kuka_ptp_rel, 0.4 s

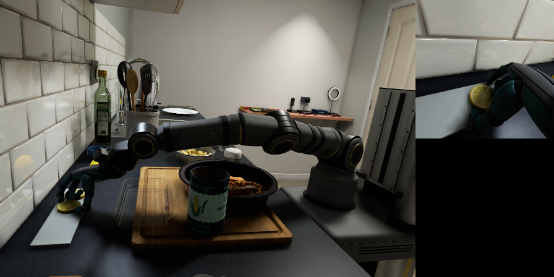R joints -22 71 -41 37 29 34 61, 768 96 11, 37 38 -85, 71 -70 0, 35, tips 13 7 94, 13 72 94, 5 37 62. Torso joints 521. Base. Camera 604 654 314, -21 -95 -24, -98 20 9

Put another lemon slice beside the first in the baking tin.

PTP_REL {A1 0.02, A2 0.44, A3 0.07, A4 -0.06, A5 -0.04, A6 -0.34, A7 0.17}
GRIP(35.5)
